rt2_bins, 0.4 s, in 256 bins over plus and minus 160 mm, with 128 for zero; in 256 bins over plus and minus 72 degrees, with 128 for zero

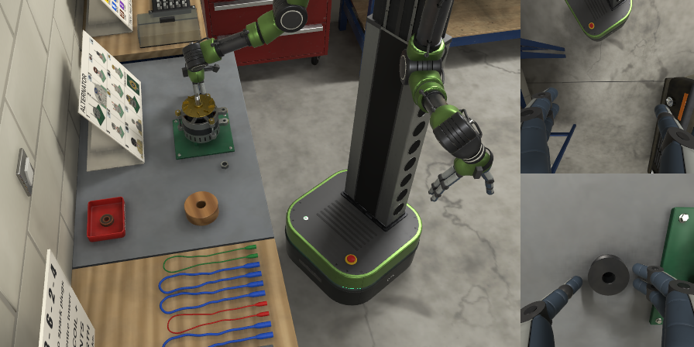R 369 -498 30, 1 3 -100, 41 91 3, 68, tips 0 -43 145, 12 42 147, -12 43 147. L 199 480 256, 0 0 -100, -81 59 0, 126, tips 0 75 145, 12 -74 147, -12 -74 147. Base. Camera 1175 893 1439, -40 -52 -76, -77 63 -3

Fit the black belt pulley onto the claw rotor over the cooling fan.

0 128 128 122 128 128 128 137 128 131 128 128 124 128 128 124 128 128 128 128 128 128 128 0 128 128 128 128 128 128 128 128 128 128 128 128
